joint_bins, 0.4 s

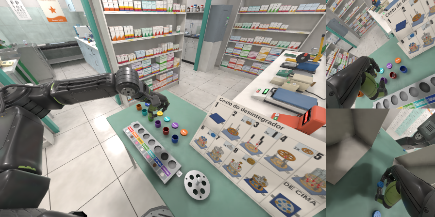R joints 75 73 -95 62 111 -104 -155, 325 -541 5, 0 0 -100, -80 60 0, 7, tips 17 31 107, 18 62 108, 6 44 65, -10 41 58, -22 41 52. L joints 97 48 -85 119 76 -68 40, 453 99 201, 0 0 -100, -82 57 0, 17, tips 17 -25 107, 17 -69 108, 6 -44 74, -10 -40 66, -22 -39 60. Torso joints 449. Base. Camera 106 14 547, 74 14 -65, 19 -98 0

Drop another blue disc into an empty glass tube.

133 127 140 126 149 130 181 0 128 128 128 128 128 128 128 128 128 128 128 128 128 128 128 128 128 128 128 128 128 128 45 128 128 128 128 128 128 128 128 128 128 128 128 128 128 128 128 128 128 128
